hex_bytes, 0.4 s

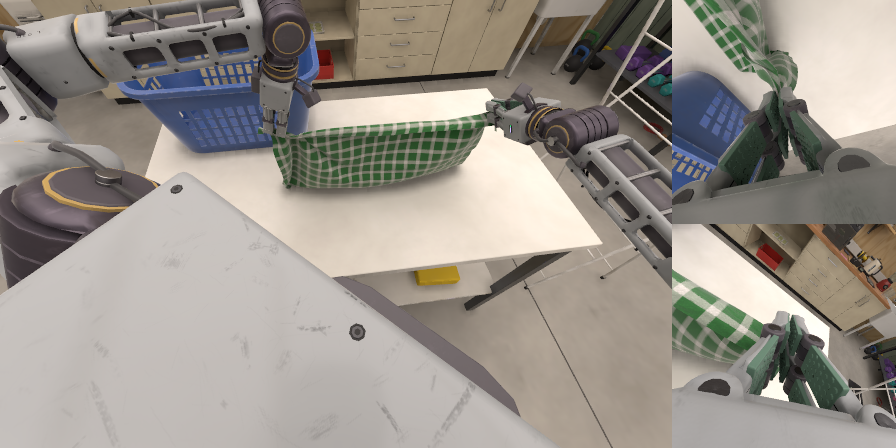R 390 408 583, -12 44 89, 91 -32 28, 2. L -141 403 519, -26 95 16, -11 13 -99, 3. Camera 693, 0 85 53, 100 0 0

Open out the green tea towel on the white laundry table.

46B6CC6818B45EF80BFB598CB5A9F66B5766770F32
